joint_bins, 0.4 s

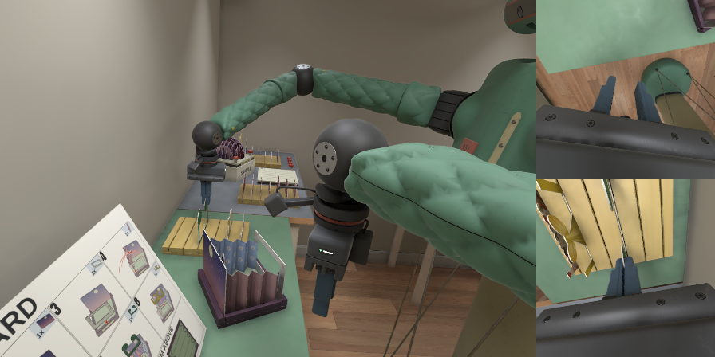R joints 100 40 -116 95 -84 69 -36, 827 -216 114, 0 0 -100, 100 -3 0, 1. L joints 77 71 -76 131 -93 94 -146, 577 333 224, 0 0 -100, -43 -90 0, 30. Torso joints 713. Camera 694 681 519, -6 -94 -33, -100 3 8

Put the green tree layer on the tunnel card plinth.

129 128 128 128 128 129 128 1 128 128 128 128 128 128 128 70 128
